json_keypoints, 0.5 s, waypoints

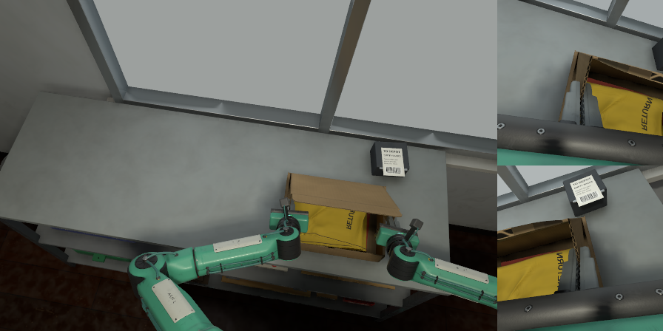R 596 -146 209, 81 -3 -58, -8 -99 -7, 2. L 602 170 209, 80 0 -59, 4 -100 6, 2. Base. Camera 87 224 1457, 45 7 -89, 15 -99 0
{"right": {"points": [499.0, -142.2, 279.4, 597.2, -134.7, 210.0, 595.3, -157.0, 208.6]}, "left": {"points": [505.2, 170.1, 280.4, 602.3, 159.1, 209.8, 601.3, 181.5, 208.6]}, "base": [0.0, 0.0, 0.000]}

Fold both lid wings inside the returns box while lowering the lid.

{"right": {"points": [447.9, -142.1, 175.2, 562.4, -136.1, 138.3, 561.3, -156.1, 137.2]}, "left": {"points": [452.9, 173.4, 178.4, 566.4, 161.5, 139.9, 566.3, 181.6, 138.6]}}
